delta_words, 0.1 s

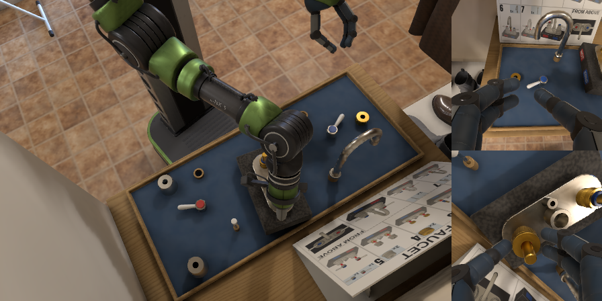R 35 811 263, 1 99 15, 10 -15 98, 35, tips 0 -27 145, 12 25 147, -12 25 146. L 189 704 601, 31 64 -70, -91 0 -41, 17, tips 0 18 145, 12 -17 147, -12 -16 147. Base. Camera 914, -10 90 43, 99 12 0

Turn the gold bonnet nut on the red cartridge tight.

R near 1 tipnear 1 ccw 30 close 1t500500500i500500500m500500500 L right 0 open 1t500500500i500500500m500500500 B500500500
